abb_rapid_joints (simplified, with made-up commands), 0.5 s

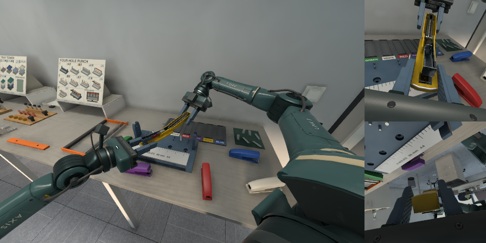R joints 89 58 -84 73 -43 93 -86, 485 -266 1057, -20 72 -66, -97 -26 0, 40. L joints 58 31 -69 113 -110 24 -4, 440 -101 1043, 25 -95 -20, -97 -26 0, 34. Torso joints 394. Base. Camera 107 -44 1341, 72 -41 -55, -49 -87 0
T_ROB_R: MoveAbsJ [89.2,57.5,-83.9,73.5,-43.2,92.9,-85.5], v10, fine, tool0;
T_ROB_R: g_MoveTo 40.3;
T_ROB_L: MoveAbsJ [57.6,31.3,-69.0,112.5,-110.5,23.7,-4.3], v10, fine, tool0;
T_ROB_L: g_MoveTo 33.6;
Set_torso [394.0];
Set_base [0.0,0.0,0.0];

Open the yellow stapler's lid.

T_ROB_R: MoveAbsJ [95.3,56.5,-82.6,62.3,-44.3,104.9,-83.6], v150, fine, tool0;
T_ROB_L: MoveAbsJ [57.4,31.3,-69.0,112.6,-110.6,23.6,-4.3], v10, fine, tool0;
T_ROB_L: g_MoveTo 19.9;
